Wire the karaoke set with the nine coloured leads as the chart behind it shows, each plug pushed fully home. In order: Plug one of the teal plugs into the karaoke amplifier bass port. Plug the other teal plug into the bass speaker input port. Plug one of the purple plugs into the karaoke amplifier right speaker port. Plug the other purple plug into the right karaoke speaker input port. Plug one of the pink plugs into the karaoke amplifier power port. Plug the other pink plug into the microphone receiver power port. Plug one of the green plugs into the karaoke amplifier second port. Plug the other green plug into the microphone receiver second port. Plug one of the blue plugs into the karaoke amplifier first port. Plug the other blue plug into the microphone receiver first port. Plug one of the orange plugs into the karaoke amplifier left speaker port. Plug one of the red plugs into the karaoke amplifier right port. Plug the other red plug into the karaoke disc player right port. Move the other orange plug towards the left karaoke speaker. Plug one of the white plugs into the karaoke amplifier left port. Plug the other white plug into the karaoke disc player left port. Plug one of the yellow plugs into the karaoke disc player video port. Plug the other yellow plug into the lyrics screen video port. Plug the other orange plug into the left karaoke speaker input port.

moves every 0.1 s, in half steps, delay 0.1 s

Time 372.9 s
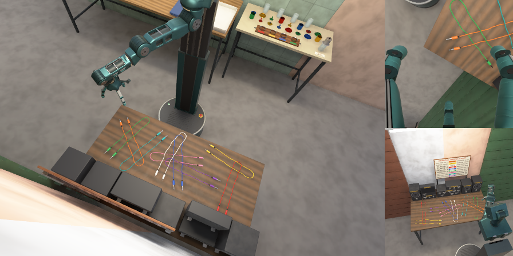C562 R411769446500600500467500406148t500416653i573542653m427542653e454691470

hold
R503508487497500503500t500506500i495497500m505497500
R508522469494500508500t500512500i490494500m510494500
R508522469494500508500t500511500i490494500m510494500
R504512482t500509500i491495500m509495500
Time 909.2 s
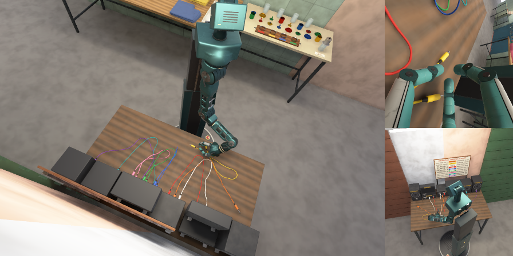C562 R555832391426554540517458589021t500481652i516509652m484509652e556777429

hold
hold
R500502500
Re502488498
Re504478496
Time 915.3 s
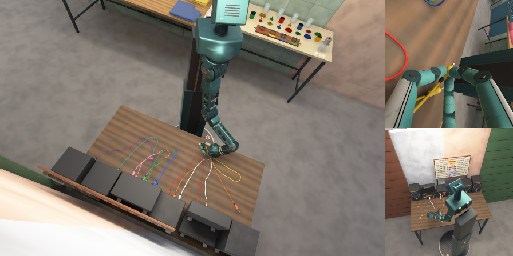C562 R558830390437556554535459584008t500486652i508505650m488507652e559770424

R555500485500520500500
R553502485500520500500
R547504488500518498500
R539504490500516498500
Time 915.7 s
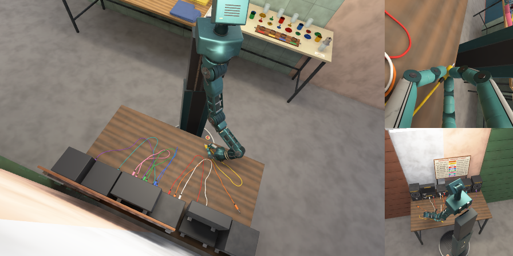C562 R571830387447556564548459577008t500486652i508505650m488507652e571765411

R528506494500512500500
R518508495500508500500
R508506496
hold
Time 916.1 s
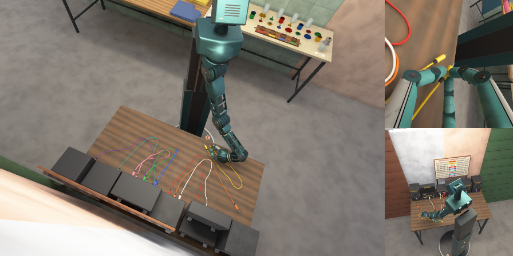C562 R575831386450555567553458574008t500486652i508505650m488507652e575762406

hold
R487502509498506498500
R473504519498514498500
R463506526500520500500m503498499
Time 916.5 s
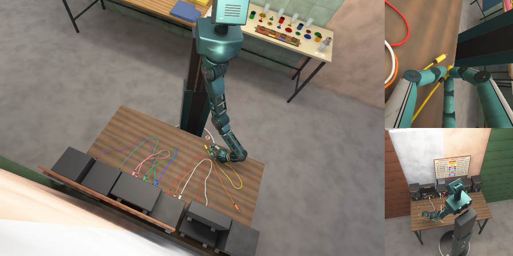C562 R573832388455557569557459571008t500486652i508505650m488507652e572763408

R461510526500522500500
R465512522500518500500
R475514517500514500500
R485516511
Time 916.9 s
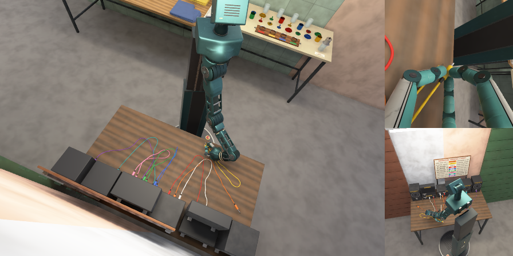C562 R566834393464557574565459564008t500486652i508505650m488507652e566766411

R494518506502504500500
R498514502500502500500
R500512500m503498499
R498516500t500501500m501499500
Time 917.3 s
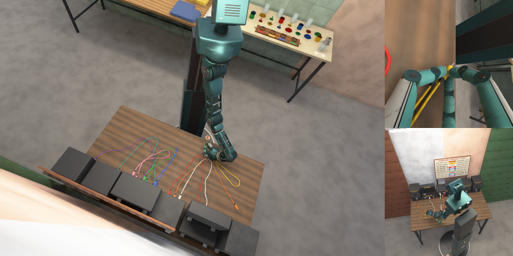C562 R565837394466557575567458561008t500486652i508505650m488507652e565766411

R500518498t500499500m499500500
R500514498
hold
hold
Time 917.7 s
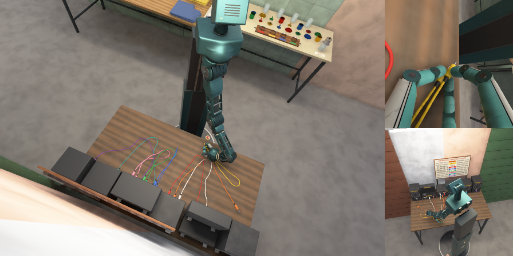C562 R565840394466556575567458562012t500485652i511506651m487508652e567765408

R500502502t500502500i503502501m502499500
Rt500504500m504498500
hold
Rt500501499i497498499m503498498
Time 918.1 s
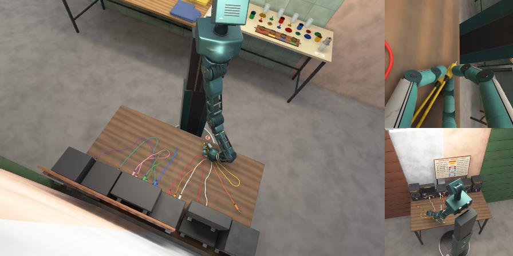C562 R565840394466557575567458562012t500487652i513508652m488507653e567765409

Rt500503497i491495496m507496495
Rt500506496i490494495m509495494
Rt500506497m508496495
R500494498t500506497i491495495m508496495
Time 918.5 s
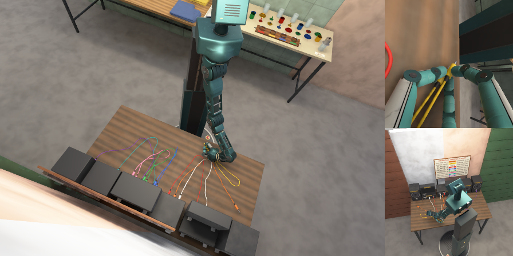C562 R565840394466556575567458562009t500487651i512507651m489506652e566765409

R500488498i490494495m509496495
R500480500t500507497i492495496m509496496
R500472502m509496496
R500470502
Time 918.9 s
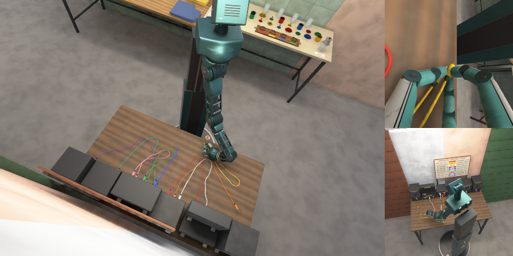C562 R565837394466557575567459562008t500487651i510506651m489506651e565766410

R500472500
R500482500
hold
hold
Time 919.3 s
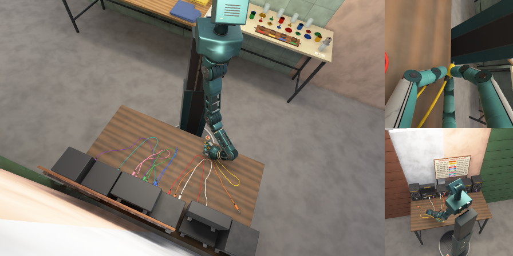C562 R565832394466557575567459562008t500487651i510506651m489506652e564767413

hold
R517492491496502494500t500512493i486491490m516492490
R533484482491504485500t500519488i477486482m524487482
R548480469483506481500t500520488i476485482m525486481
R552482459475508483500i477486482
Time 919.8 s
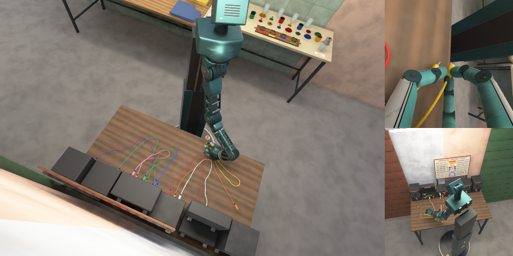C562 R570830391471562573565457563006t500488651i510506650m490506651e564767413

R555480451469512484500i477486482
R553480451467514484500i477486482
R551480451469514484500
R549478451469514486500
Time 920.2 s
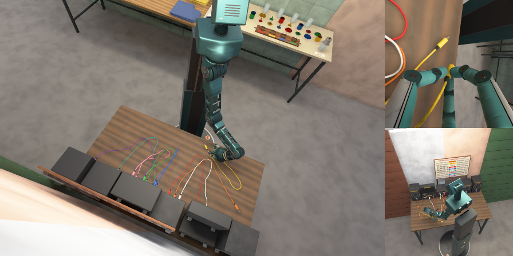C562 R581827382484578560566463566006t500488651i509505650m490506651e565767413

R549474449469516486500
R549470449471516484500
R549466449471516484500
R549462449471518484500
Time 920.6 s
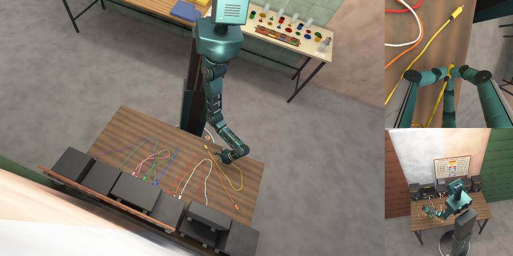C562 R592822370499591541569471566006t500488651i509505650m490506651e566766412

R547460450471518484500
R547456452473518483500
R547452452473520481500i477485482
R547450454473520481500i477485482m524486482
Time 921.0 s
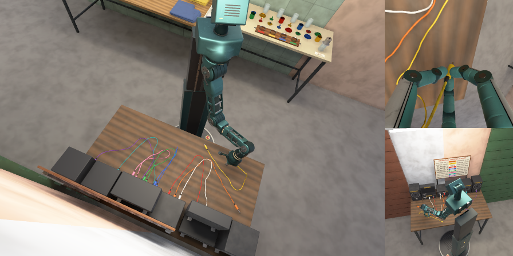C562 R603813359515597520575476562006t500488651i509505650m490506651e569765410

R546446456473520481500i477485482
R544442458475520481500i477485482
R542438460477520481500i477485482
R542436462477520479500i477485482
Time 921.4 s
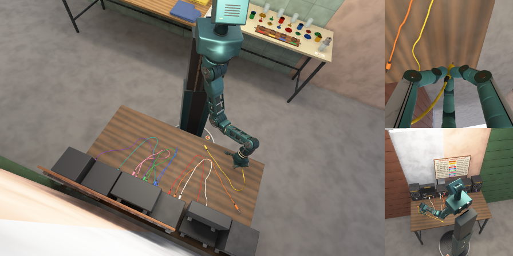C562 R613801348530595497580476555006t500488651i509505650m490506651e571764409

R542434464477520479500i477485482
R540430468477520479500i478485482
R536428470477520477500i478485482
R536426472477520477500i478485482
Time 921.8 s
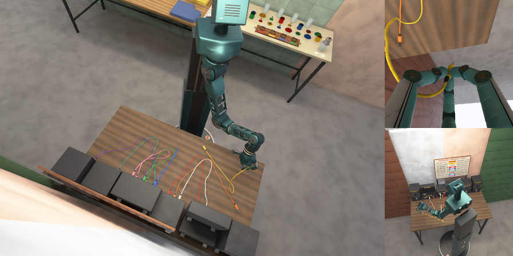C562 R623786340543587476584472547006t500488651i509505650m490506651e575762407

R533424476479520477500i478485482m524486483
R531422478479520475500i478485482
R529420480479518475500i478485482
R527420483479518475500t500520488m525486480
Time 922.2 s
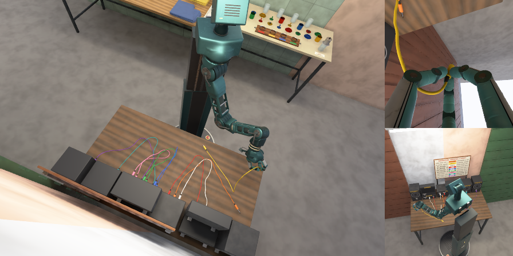C562 R631767333553571453584462538006t500488651i509505650m490506651e580760405

R525418487481520475500
R523416489481520473500
R519416491481520473500t500515492i483490488m519489487
R514416493481518473500t500513493i484491490m517490489
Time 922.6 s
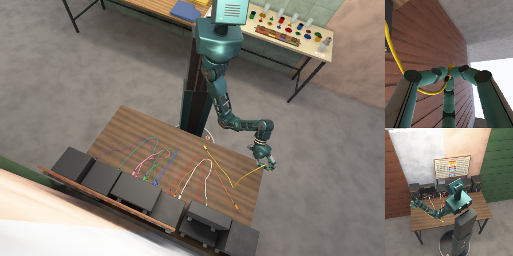C562 R636748330557552436581451532006t500488651i509505650m491505651e585757404

R512416497481518473500
R510416501484518471500t500514493
R506416502484518471500
R504416504484518471500
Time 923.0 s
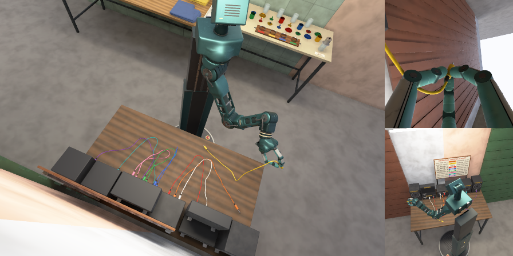C562 R639732329556534424575440529007t500488651i510506650m490506651e589755403

R500418506484518471500
R498420508484518471500
R493420512484516471500
R491422514484516469500
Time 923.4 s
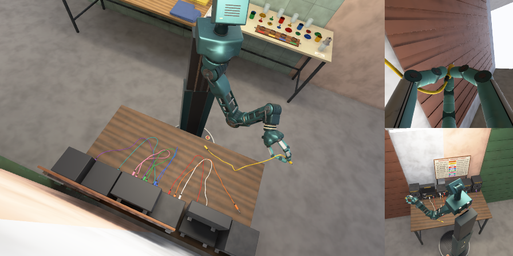C562 R639713330550512414564428527007t500488651i510506650m490506651e594751404

R487424513484516469500
R485426515484516469500
R483428517484516469500
R479430519486516469500
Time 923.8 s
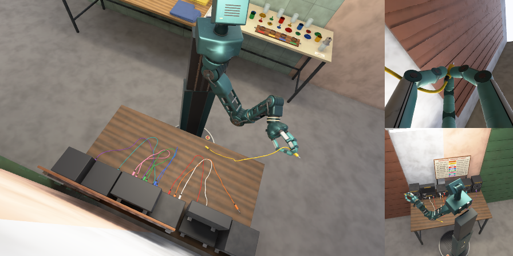C562 R636696333540491409550418529007t500488651i510506650m490506651e600748405

R477432519486514469500
R475434519484514469500
R471436520484516469500
R469438522484516469500
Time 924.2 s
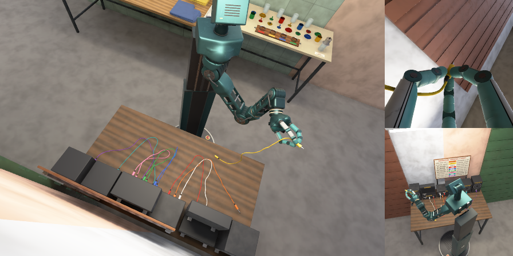C562 R630681337525473407534412534007t500488651i510506650m490506651e605744406

R467442522484514469500
R465446520484512469500
R463446520484512469500
R461448520484514469500
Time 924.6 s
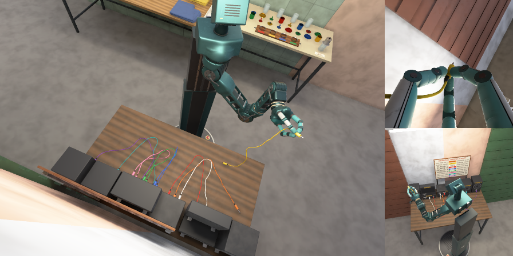C562 R622666342505457410515411543007t500488651i510506650m490506651e610739408

R459450520482514469500
R459452520482514469500
R459454518482514469500
R459452516482512471500
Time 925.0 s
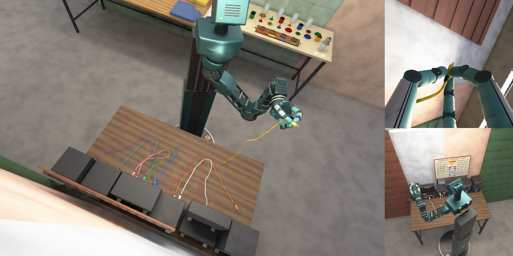C562 R613656346487448415501415552007t500488651i510506650m490506651e613737408

R459448514479514473500
R459444514477516473500
R467440510479516479500
R475440509483514487500
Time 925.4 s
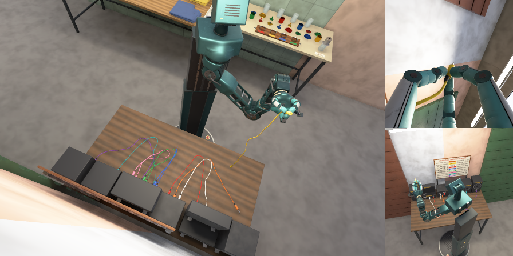C562 R604645350467441426490425565007t500488651i510506650m490506651e616731406

R484448505488512493500
R492460504492510498500
R496478502
hold
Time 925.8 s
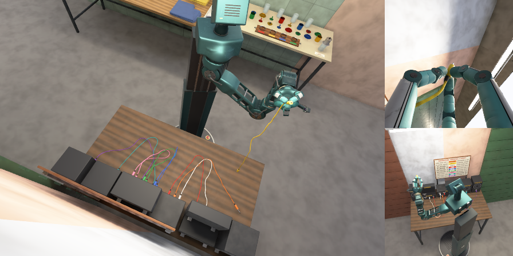C562 R600634352456437436491432573007t500488651i510506650m490506651e619724403

hold
hold
hold
hold
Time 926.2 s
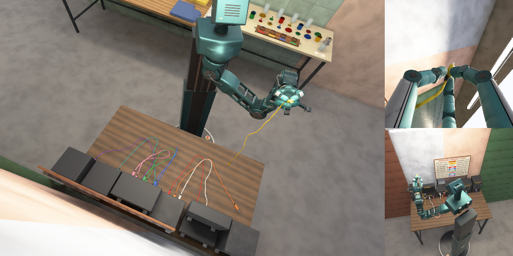C562 R599633352456437436492432573007t500488651i510506650m490506651e619723403

hold
hold
hold
hold
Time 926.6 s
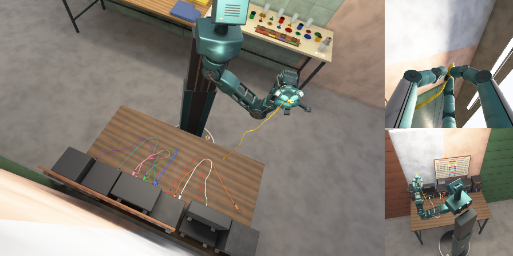C562 R600633352456437436492432573007t500488651i510506650m490506651e619723403

hold
hold
hold
hold
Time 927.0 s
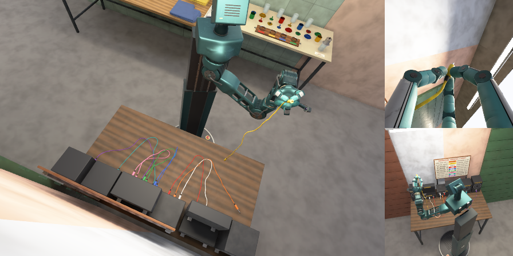C562 R600633352456437436492432573007t500488651i510506650m490506651e619723403

hold
hold
hold
hold
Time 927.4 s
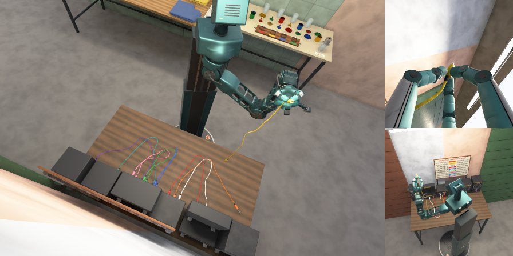C562 R600633352456437436492432573007t500488651i510506650m490506651e619723403

hold
hold
hold
hold
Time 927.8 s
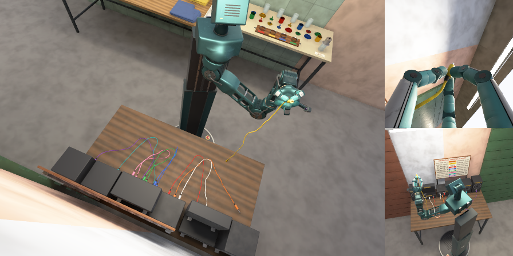C562 R600633352456437436492432573007t500488651i510506650m490506651e619723403

hold
hold
hold
hold
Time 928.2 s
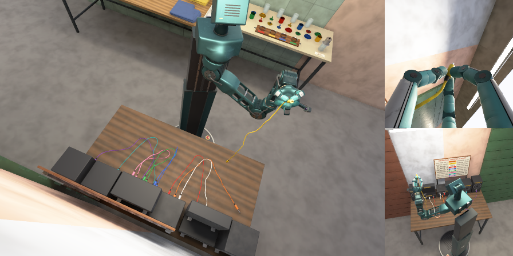C562 R600633352456437436492432573007t500488651i510506650m490506651e619723403

hold
hold
hold
hold
